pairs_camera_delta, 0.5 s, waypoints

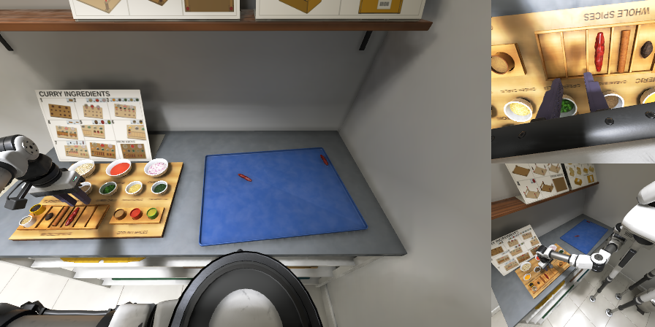R -538 122 570, -1 67 74, -99 11 -11, 32. Base. Head 0 48. Camera 591, 0 -67 -74

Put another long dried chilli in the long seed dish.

position x=+198 y=-43 z=+37 rotation rx=-0.1 ry=-11.9 rz=-13.2 | base forward=+0 left=+0 turn_left=+0.0 | head pan=-0.1 tilt=+0.0
